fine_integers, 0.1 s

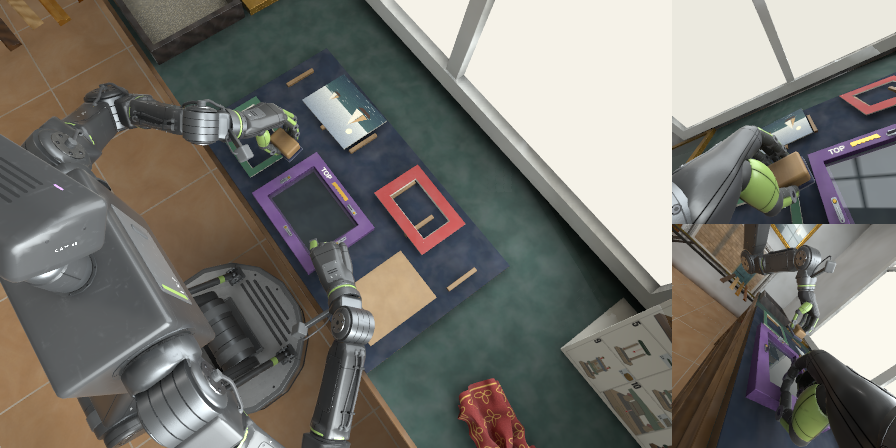R 357 -90 34, 23 39 -89, 18 89 43, 0, tips 17 41 103, 21 52 105, 7 46 60, -10 44 54, -22 42 49. L 428 159 98, 20 -21 -96, -97 -15 -17, 34, tips 14 -21 124, 21 -70 126, 4 -70 125, -12 -69 121, -27 -65 109. Base. Camera 238 -318 1042, 17 25 -95, 81 -58 -1
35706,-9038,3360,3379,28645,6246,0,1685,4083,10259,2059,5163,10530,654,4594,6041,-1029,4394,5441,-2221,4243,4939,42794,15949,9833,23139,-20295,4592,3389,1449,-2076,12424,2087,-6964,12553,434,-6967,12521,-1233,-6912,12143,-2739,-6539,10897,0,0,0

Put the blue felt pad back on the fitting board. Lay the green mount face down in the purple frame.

35677,-9032,3131,3381,28665,6245,0,1992,5186,9463,2335,4107,9720,655,4539,6207,-1084,4360,5512,-2192,4211,4969,45586,20547,9861,23983,-19520,4624,1914,1607,-5524,11302,1983,-4914,11947,409,-5970,12198,-1245,-6256,12030,-2735,-6530,10896,3,0,1
